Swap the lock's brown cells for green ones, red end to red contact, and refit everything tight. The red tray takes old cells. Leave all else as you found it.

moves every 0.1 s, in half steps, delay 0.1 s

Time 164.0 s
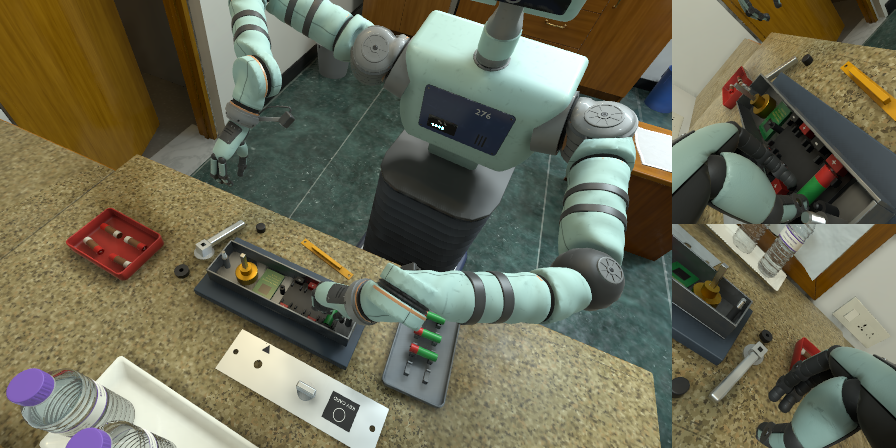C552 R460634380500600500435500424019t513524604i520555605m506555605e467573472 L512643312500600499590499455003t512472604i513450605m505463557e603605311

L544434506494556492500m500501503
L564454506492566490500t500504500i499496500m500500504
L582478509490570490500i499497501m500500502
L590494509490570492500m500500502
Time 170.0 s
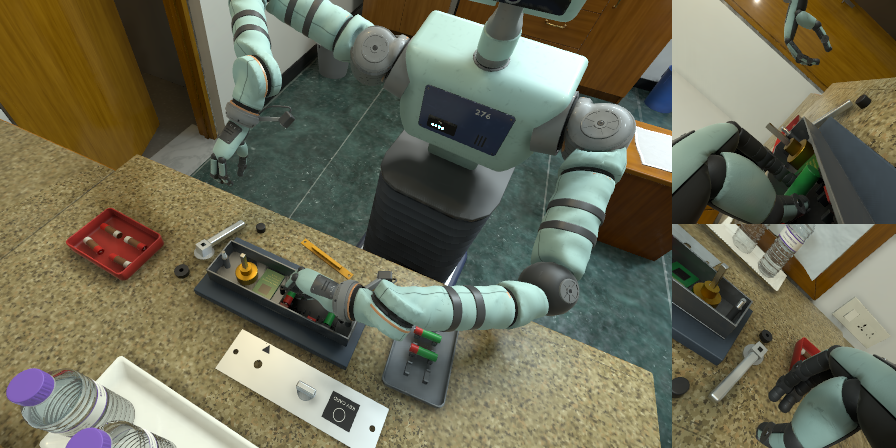C552 R460634381500600500435500424019t513524604i520555605m506555605e467573471 L495648323454587519580550466005t513474605i513450607m506463553e604628319

Lt500502500i500499499
Lt500503500i499497500
hold
Lt500500499i500497500m500499503
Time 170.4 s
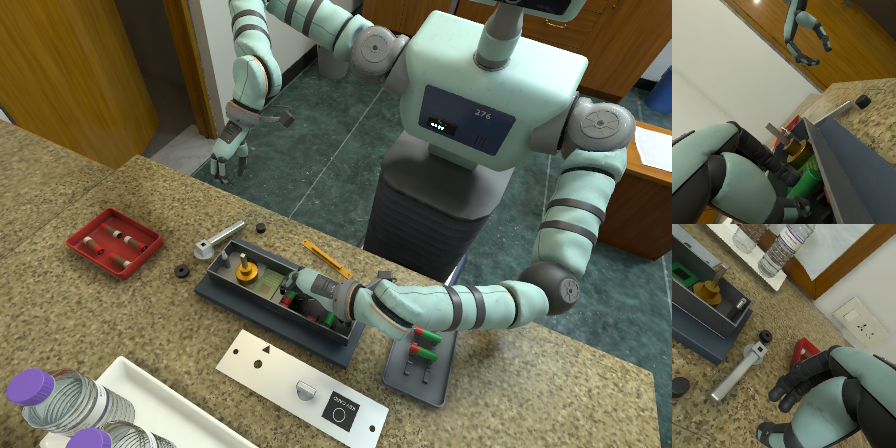C552 R460633381500600500435500424019t513524604i520555605m506555605e467573471 L495648323454587519580550466009t512476605i513448606m506463553e604628319

Lt500498500m500501503
Lm500501507
L506492500t500499500m500500504
L510484498m499500503
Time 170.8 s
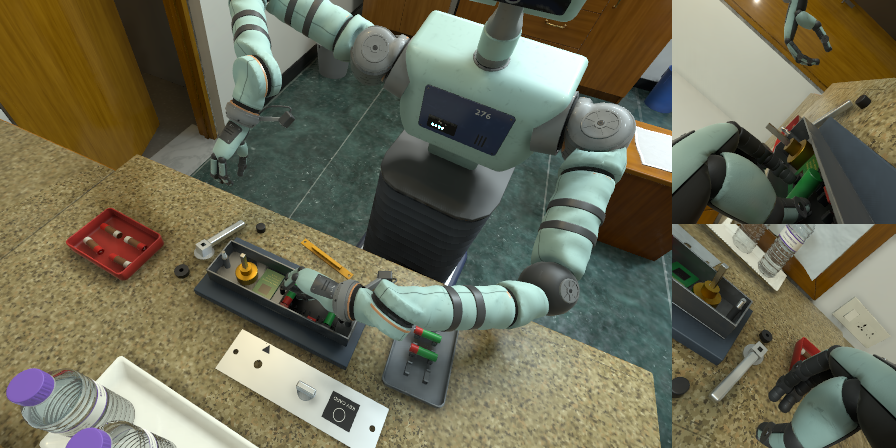C552 R460634381500600500435500424019t513524604i520555605m506555605e467573471 L495648323454587519580550466008t513475605i513446606m506463559e604628319

L508480500494500492500t500494500i500507500m499500504
L500484504487502473500t500495500
L494490506483504461500t500495500i501507499
L492490506481504459500t500495500i501508499
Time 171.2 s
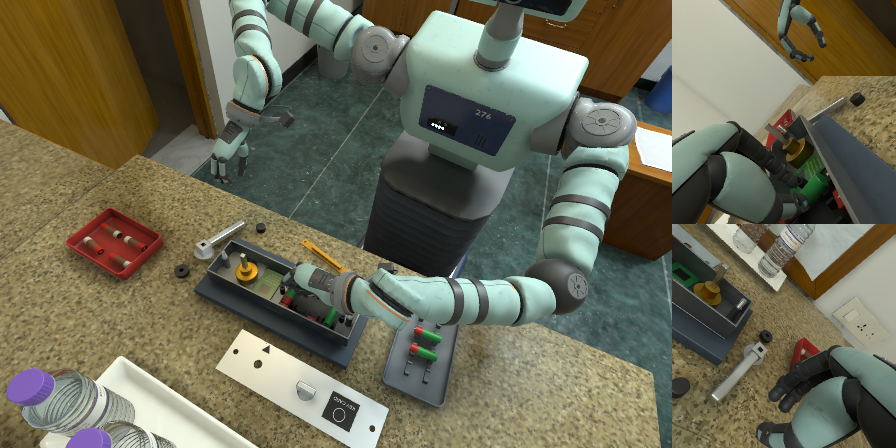C552 R460633380500600500435500424019t513524604i520555605m506555605e467573472 L496645323466593514585537462001t513471605i513451606m505463562e602622317

L492490506481502459500t500495500
L492490506481502459500t500495500
L496492504485502469500
L500494502493500486500t500494498i501507498m500500499
